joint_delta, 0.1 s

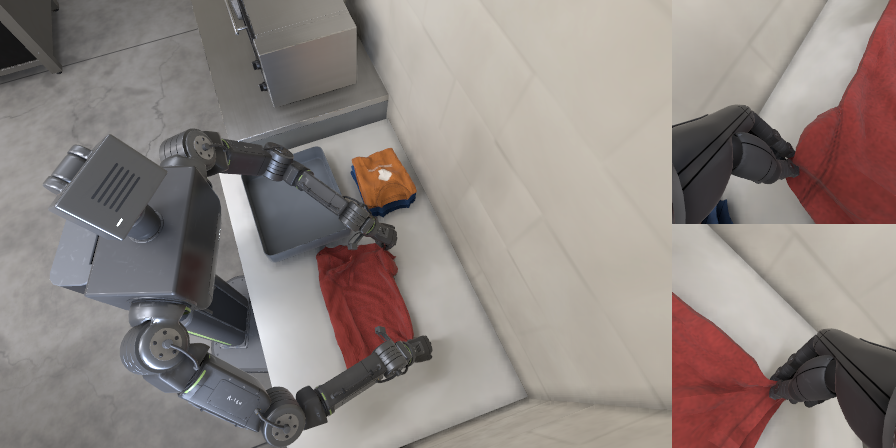R joints 43 30 -60 65 40 -37 19, 622 -178 49, 5 2 -100, 95 31 5, 0, tips 12 33 106, 18 44 106, 1 44 106, -11 38 102, -23 40 92. L joints 27 29 -48 89 16 -54 35, 551 130 64, 5 -1 -100, -98 21 -5, 0, tips 12 -31 106, 18 -43 106, 4 -41 106, -11 -38 103, -23 -39 92. Torso joints 847. Base. Camera 443 -279 1208, -4 40 -92, 100 -1 -5

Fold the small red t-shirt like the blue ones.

R481519510539468508527501t504528487i498485494m502491495r500500500l500500500 L483510506528481506515501t504472488i497515493m500509496r500500500l500500500 B500500500
